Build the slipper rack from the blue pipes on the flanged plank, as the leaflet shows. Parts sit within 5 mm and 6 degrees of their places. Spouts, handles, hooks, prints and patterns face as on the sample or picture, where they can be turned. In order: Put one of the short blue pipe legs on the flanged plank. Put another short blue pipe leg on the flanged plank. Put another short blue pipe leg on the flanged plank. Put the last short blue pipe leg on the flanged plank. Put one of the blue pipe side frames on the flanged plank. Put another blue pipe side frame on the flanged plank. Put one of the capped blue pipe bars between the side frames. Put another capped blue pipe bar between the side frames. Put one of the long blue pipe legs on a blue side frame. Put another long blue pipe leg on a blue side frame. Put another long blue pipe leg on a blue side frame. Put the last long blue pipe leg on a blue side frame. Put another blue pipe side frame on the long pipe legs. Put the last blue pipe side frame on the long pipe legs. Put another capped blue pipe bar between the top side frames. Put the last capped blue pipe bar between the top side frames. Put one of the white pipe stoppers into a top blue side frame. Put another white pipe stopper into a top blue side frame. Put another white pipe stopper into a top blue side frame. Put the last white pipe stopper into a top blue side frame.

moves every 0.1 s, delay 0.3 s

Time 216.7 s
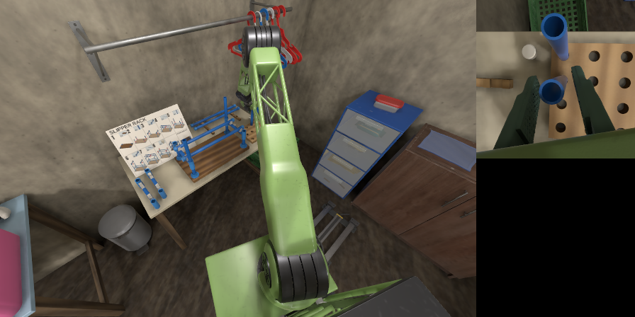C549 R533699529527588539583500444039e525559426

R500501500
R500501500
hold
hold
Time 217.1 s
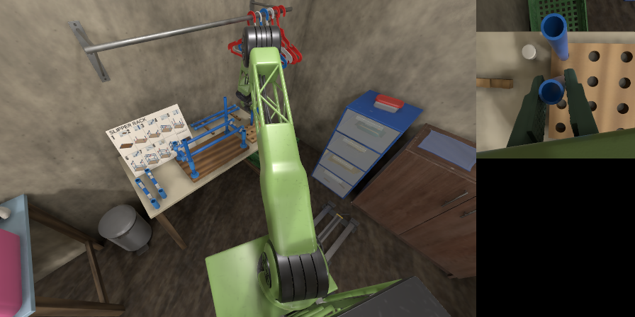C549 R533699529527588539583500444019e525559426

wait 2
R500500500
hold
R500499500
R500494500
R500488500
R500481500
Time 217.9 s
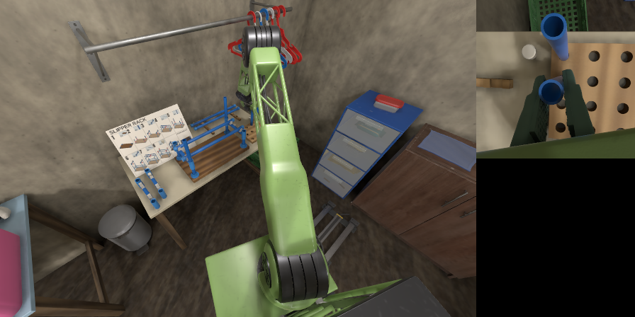C549 R533699529527588539583500444018e525559426

R500475499
R499468494
R498464487
R495464476
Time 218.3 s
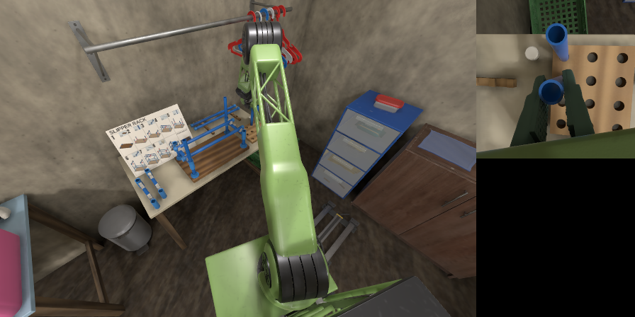C549 R533693529527588539583500444018e525556424

R494468465
R493474457
R492478454
R492480454
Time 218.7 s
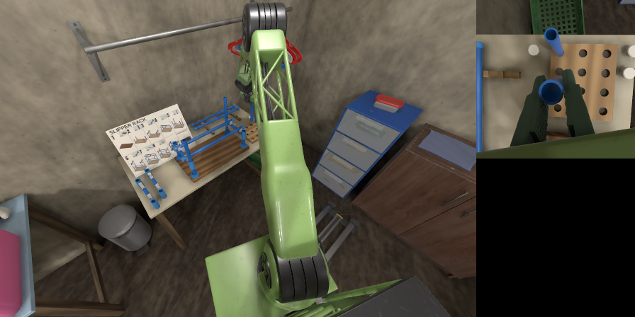C549 R531678521527588539583500444018e525544416

R491479454
R491477455
R491475456
R489476457
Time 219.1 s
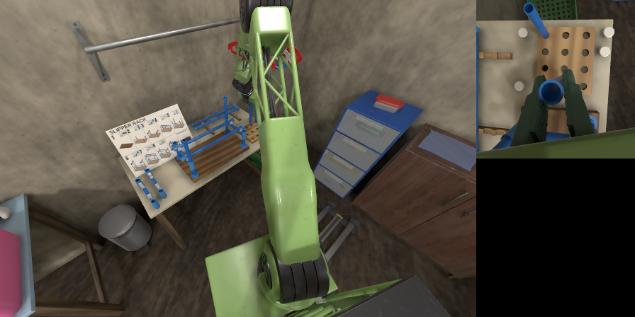C549 R528668502527588540583500444018e523527403

R485479457
R482487461
R483494467
R487501478
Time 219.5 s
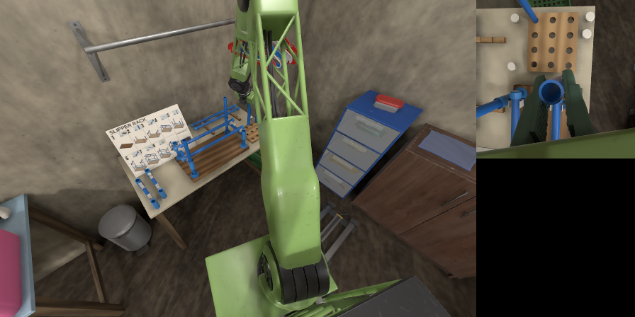C549 R523658483527588540583500444018e521513389

R492503487
R496504495
hold
R500500500
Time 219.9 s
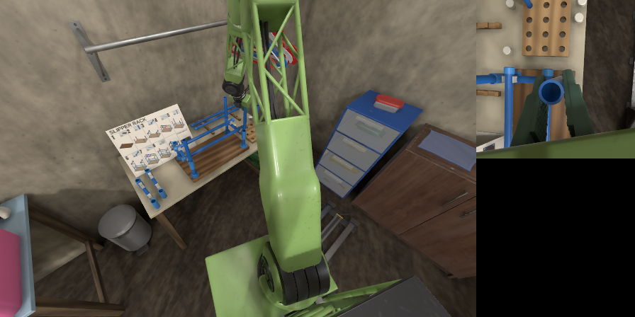C549 R517655470527588539583500444018e517506380

hold
R500500500
R501504500
R501507500
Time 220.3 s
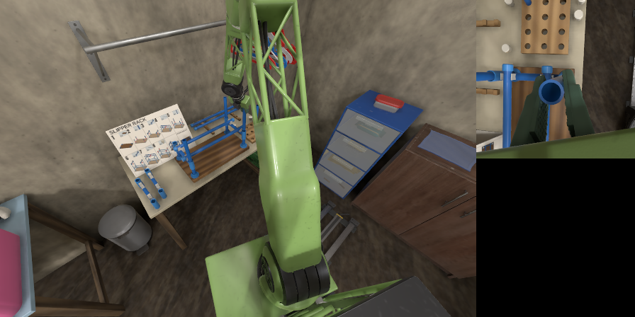C549 R516656470527588539583500444018e516506380

R500508500
R500508500
R500510500
R500512500
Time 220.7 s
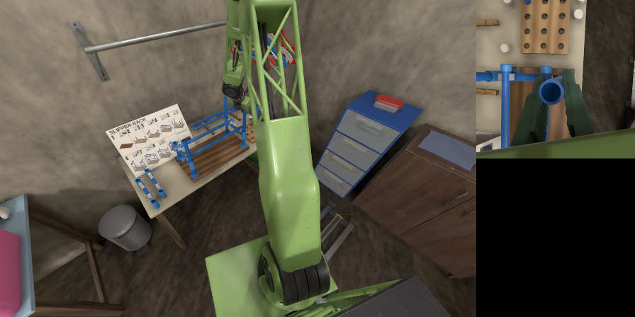C549 R517658470527588539583500444018e516507381

R500515500
R500518500
R500518500
R501516500
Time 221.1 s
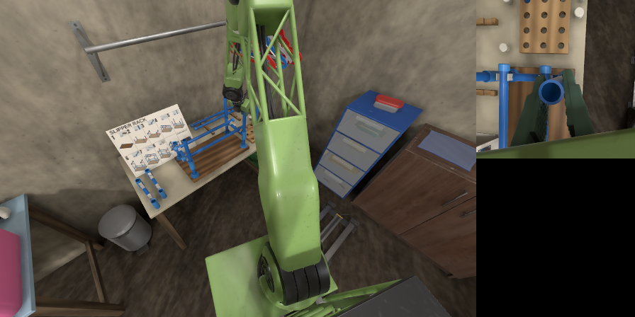C549 R516661470527588540583500444018e515509383

R501512501
hold
R501509501
R501505501
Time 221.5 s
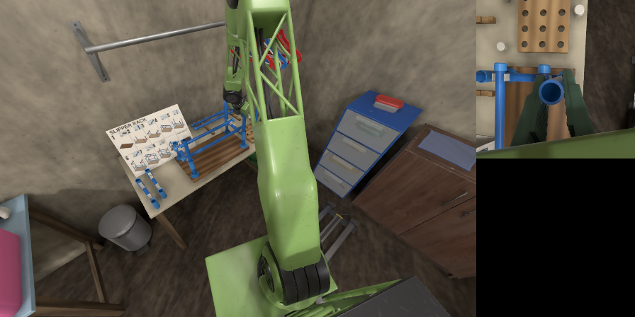C549 R516664470527588540583500444018e514511386

R501502501
R501499501
R501498501
R500498500500500500500
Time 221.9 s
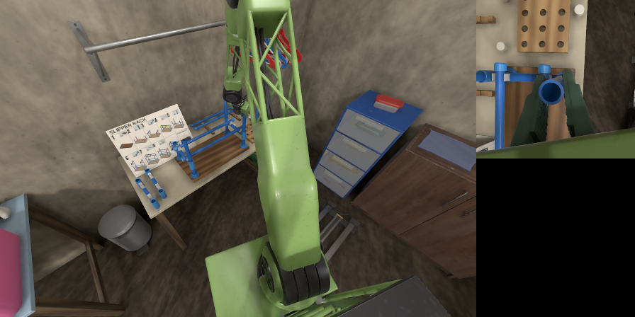C549 R516664469527588539583500444018e514510385

hold
hold
R500500500
hold
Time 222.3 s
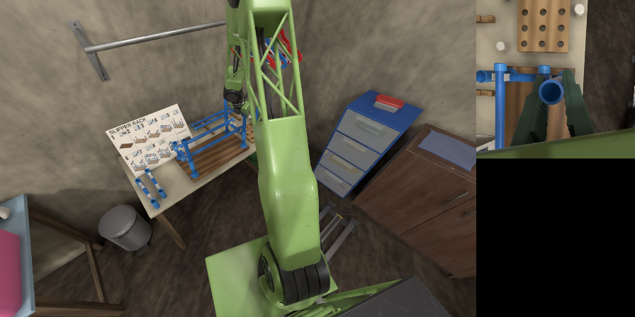C549 R517664469527588539583500444018e515510385

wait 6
R500500500500500500520
hold
hold
hold
R500499500
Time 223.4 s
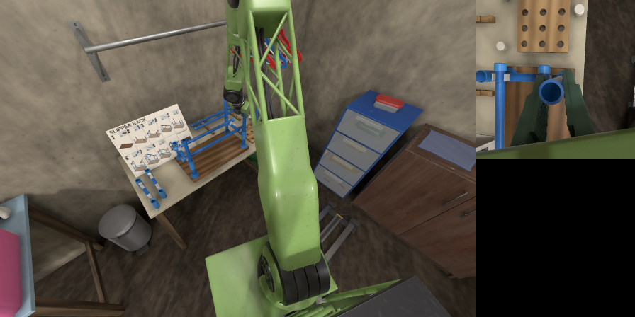C549 R517664469527588539583500444019e515510385

R501495500
R502489501
R505483506
R509481513
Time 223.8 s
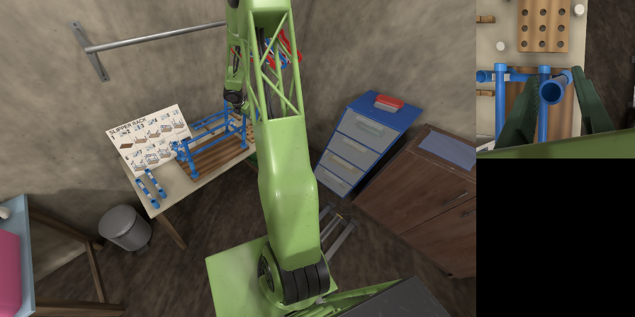C549 R517664469527588539583500444038e515510385

R516486525
R521492535
R525500541
R525506542
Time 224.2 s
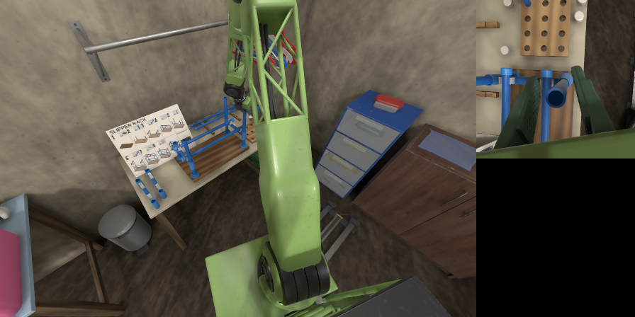C549 R519657472527588539583500444038e517508382

R524511543
R521514543
R518517544
R515521544
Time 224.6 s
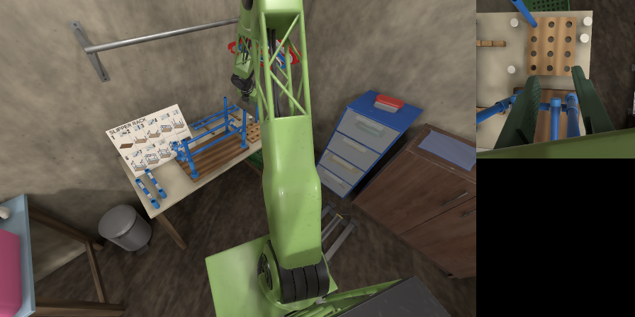C549 R529657489526588539583500444038e524513390

R511524543
R508525542
R508524543
R508523543
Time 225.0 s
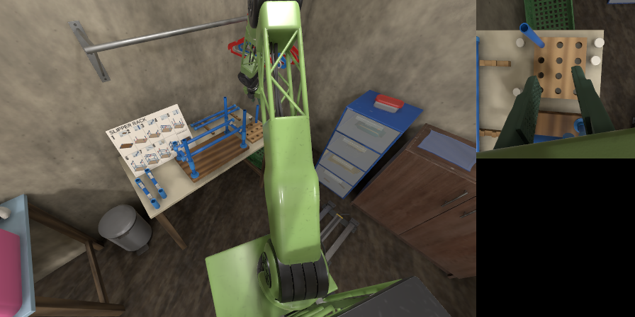C549 R537664508527588538583500444038e529526403

R508518540
R506513534
R504509523
R502508513
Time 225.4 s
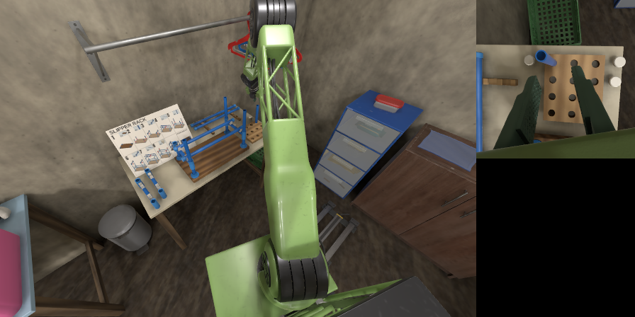C549 R540674526527588538583500444038e531542416

hold
hold
hold
hold
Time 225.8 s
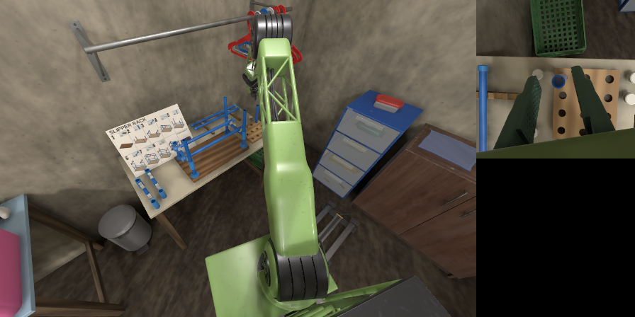C549 R542679537527588539583500444038e532552422

R500501500
R500505500
R500511500
R500522501
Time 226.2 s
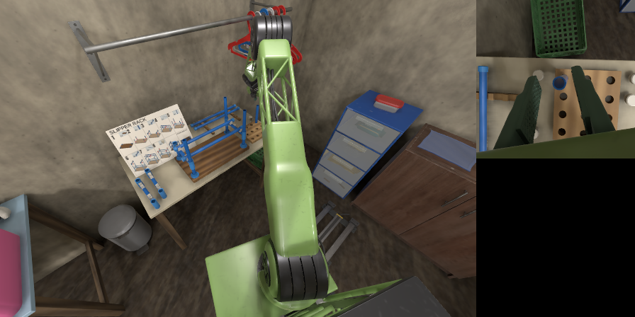C549 R542680537527588539583500444038e532552422

R500529501
R500533500
R500531500
R500524500500501500500
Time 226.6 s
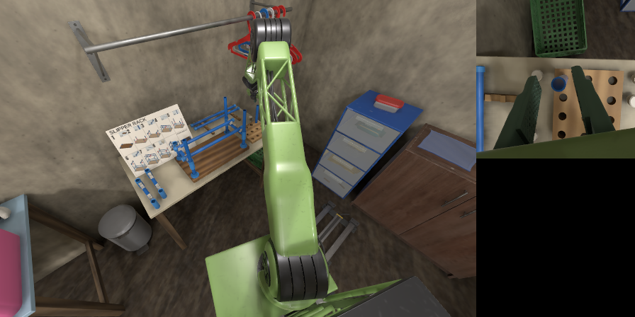C549 R542684537527588539583500444038e532555424

R499517500
hold
R500501500
hold
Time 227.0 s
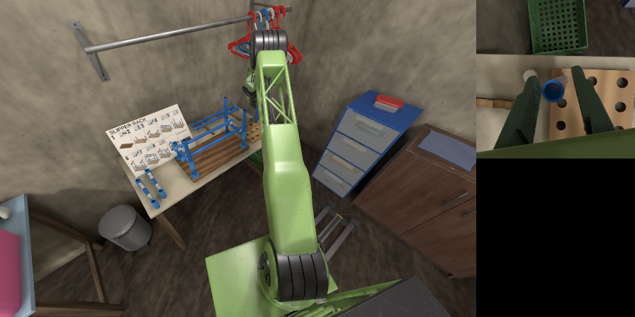C549 R542698537527588539582500443038e531563428

R500501500499500500462
hold
hold
hold
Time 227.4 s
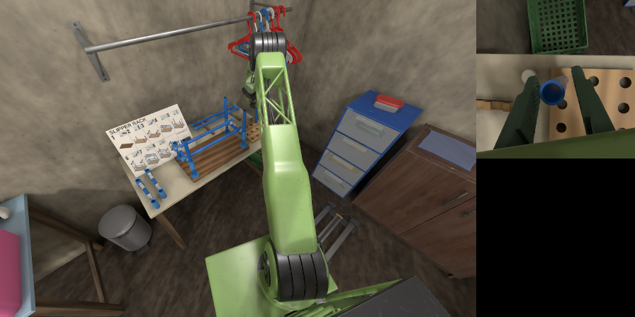C549 R542699538527588539582500443038e531564429

hold
hold
hold
hold
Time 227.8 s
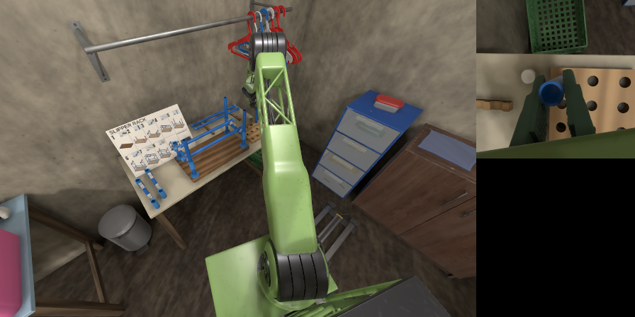C549 R542699538527589538582499443019e531565429

hold
R500499500
R500496500
R500490500
R500483500
R500476500
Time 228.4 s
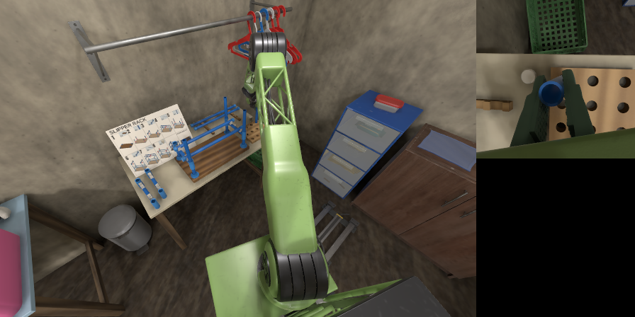C549 R542699537527589538582499443018e531564429

R497469496
R492463490500499500500
R483462482
R475467473500499500500
